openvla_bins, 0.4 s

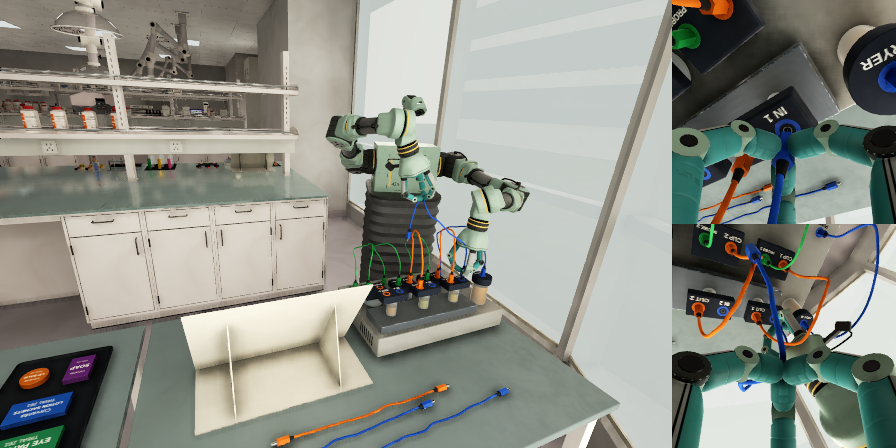R 266 -75 991, 38 84 39, 90 -43 5, 0, tips 0 -9 133, 6 4 133, -6 3 133. L 397 155 1030, -17 94 29, 94 7 33, 8, tips 0 12 132, 9 -6 132, -11 -7 132. Base. Camera 658, 4 -94 -33

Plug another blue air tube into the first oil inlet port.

128 128 128 128 128 128 23 128 128 128 128 128 128 128 128 128 128 131 129 128 128 128 0 128 128 128 128 128 128 128 128 128 128 128 128
